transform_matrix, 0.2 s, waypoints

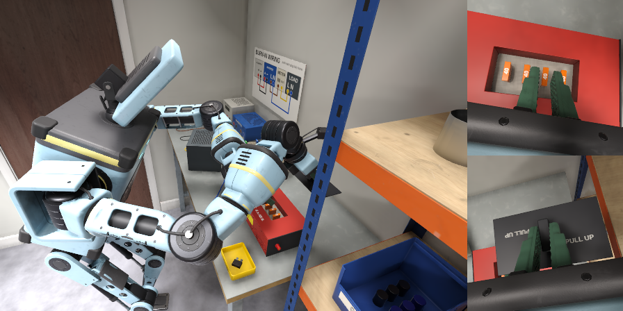R 700 -143 317, 62 21 -76, 31 -95 -1, 13. L 603 -37 129, 64 17 -75, 26 -97 0, 16. Base. Camera 429 -725 746, 5 85 -52, 100 -4 2
right matrix: 0.720 0.310 0.621 0.700 0.229 -0.951 0.209 -0.143 0.655 -0.008 -0.756 0.317; gripper: 0.013
left matrix: 0.728 0.257 0.635 0.603 0.191 -0.966 0.172 -0.037 0.658 -0.004 -0.753 0.129; gripper: 0.016
base: 0.000 0.000 0.000

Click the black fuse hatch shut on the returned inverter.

right matrix: 0.720 0.310 0.620 0.683 0.230 -0.951 0.209 -0.118 0.654 -0.008 -0.756 0.291; gripper: 0.000
left matrix: 0.750 0.154 0.643 0.600 0.114 -0.988 0.104 -0.006 0.651 -0.005 -0.759 0.161
